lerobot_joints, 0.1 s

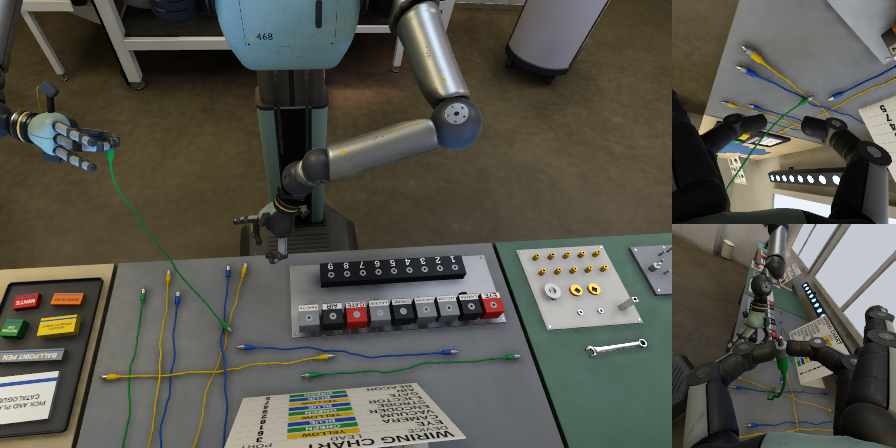R joints 83 110 -101 113 -23 71 105, 362 -360 450, 22 97 -13, 82 -11 57, 6, tips 0 -15 128, 23 85 142, 0 9 130, -23 85 142. L joints 74 17 -109 106 -39 -32 14, 443 -100 149, 26 -43 -87, 86 51 0, 32, tips 0 26 129, 23 -101 130, 0 -24 131, -23 -103 129. Torso joints 849. Base. Camera 979 -16 1049, -55 10 -83, 10 99 5
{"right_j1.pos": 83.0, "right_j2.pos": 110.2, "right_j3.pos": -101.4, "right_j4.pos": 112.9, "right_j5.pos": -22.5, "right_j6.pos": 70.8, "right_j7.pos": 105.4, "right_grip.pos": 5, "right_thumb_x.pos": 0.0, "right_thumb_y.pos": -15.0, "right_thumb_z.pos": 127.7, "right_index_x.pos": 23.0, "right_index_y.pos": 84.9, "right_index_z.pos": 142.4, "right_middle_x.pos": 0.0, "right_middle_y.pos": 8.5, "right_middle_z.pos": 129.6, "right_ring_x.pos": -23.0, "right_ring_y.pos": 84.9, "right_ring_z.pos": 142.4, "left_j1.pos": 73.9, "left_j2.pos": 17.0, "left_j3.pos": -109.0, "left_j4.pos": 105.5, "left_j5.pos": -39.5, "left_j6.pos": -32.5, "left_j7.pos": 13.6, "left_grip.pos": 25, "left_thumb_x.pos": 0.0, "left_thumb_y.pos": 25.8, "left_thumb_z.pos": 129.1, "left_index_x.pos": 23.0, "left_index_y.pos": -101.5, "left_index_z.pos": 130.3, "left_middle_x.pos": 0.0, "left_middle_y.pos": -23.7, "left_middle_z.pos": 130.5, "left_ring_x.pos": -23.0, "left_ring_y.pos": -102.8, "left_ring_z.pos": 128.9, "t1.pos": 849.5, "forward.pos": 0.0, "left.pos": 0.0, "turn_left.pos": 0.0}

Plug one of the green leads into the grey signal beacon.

{"right_j1.pos": 87.4, "right_j2.pos": 112.4, "right_j3.pos": -105.0, "right_j4.pos": 114.1, "right_j5.pos": -19.4, "right_j6.pos": 71.1, "right_j7.pos": 113.1, "right_grip.pos": 0, "right_thumb_x.pos": 0.0, "right_thumb_y.pos": 1.4, "right_thumb_z.pos": 117.4, "right_index_x.pos": 23.0, "right_index_y.pos": 84.9, "right_index_z.pos": 142.5, "right_middle_x.pos": 0.0, "right_middle_y.pos": -16.4, "right_middle_z.pos": 110.2, "right_ring_x.pos": -23.0, "right_ring_y.pos": 84.8, "right_ring_z.pos": 142.5, "left_j1.pos": 74.3, "left_j2.pos": 14.9, "left_j3.pos": -107.6, "left_j4.pos": 100.0, "left_j5.pos": -39.6, "left_j6.pos": -28.2, "left_j7.pos": 11.4, "left_grip.pos": 25, "left_thumb_x.pos": 0.0, "left_thumb_y.pos": 25.8, "left_thumb_z.pos": 129.4, "left_index_x.pos": 23.0, "left_index_y.pos": -102.8, "left_index_z.pos": 129.4, "left_middle_x.pos": 0.0, "left_middle_y.pos": -23.5, "left_middle_z.pos": 130.7, "left_ring_x.pos": -23.0, "left_ring_y.pos": -102.7, "left_ring_z.pos": 129.0, "t1.pos": 849.6, "forward.pos": 0.0, "left.pos": 0.0, "turn_left.pos": 0.0}
